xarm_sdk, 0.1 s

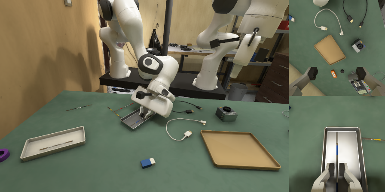R 655 19 19, 60 -31 -74, -46 -89 0, 10. L 640 320 253, 5 -12 -99, -93 36 -9, 80. Camera 1141 134 396, -85 -20 -49, -25 97 3
right.set_servo_cartesian([655.0, 19.3, 18.9, 179.9, -42.5, -27.4])
right.set_gripper_position(102)
left.set_servo_cartesian([639.7, 319.9, 252.7, -174.9, -5.7, -111.4])
left.set_gripper_position(850)

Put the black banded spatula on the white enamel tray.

right.set_servo_cartesian([654.9, 13.1, 42.8, 180.0, -42.5, -27.6])
right.set_gripper_position(273)
left.set_servo_cartesian([639.6, 319.7, 252.7, -174.9, -5.7, -111.4])
